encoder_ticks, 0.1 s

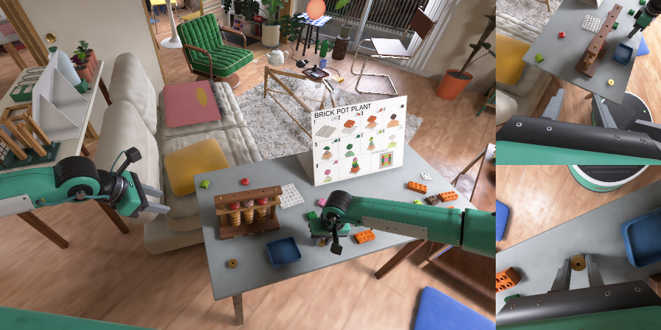R joints 62 37 -102 93 -115 63 -126, 523 -190 780, -1 0 -100, -17 99 0, 26. L joints 58 80 -80 129 -108 41 -2, 469 285 1011, 36 -45 -82, -78 -62 0, 49. Torso joints 760. Base. Head 7 47. Camera 134 11 1550, 67 8 -73, 12 -99 0
2757,2473,885,3101,734,2770,612,26,2705,2960,1137,3512,823,2517,2029,49,760,0,0,2048,2127,2584

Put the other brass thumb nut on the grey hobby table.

2752,2469,884,3093,731,2763,611,0,2705,2959,1137,3511,823,2517,2029,49,760,0,0,2048,2126,2584
